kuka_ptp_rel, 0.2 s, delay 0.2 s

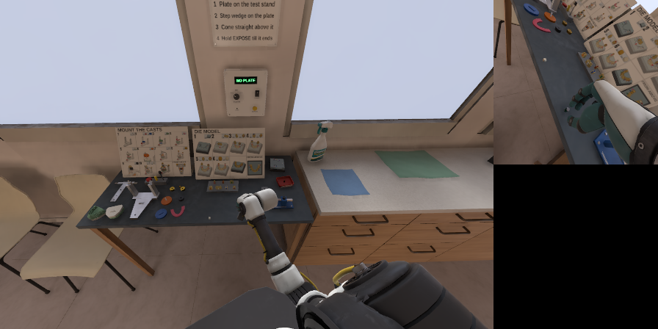R joints 5 3 103 12 -72 -14, 468 -218 44, 0 0 -100, 97 26 0, 17, tips 15 31 125, 24 63 126, 7 64 125, -10 40 66, -22 39 59. Torso joints 458. Base. Head -26 41. Camera 67 -40 729, 68 -32 -65, -43 -90 0

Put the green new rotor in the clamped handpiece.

PTP_REL {A1 -0.06, A2 -0.11, A3 -2.10, A4 0.07, A5 2.11, A6 -0.47}
GRIP(17.9)
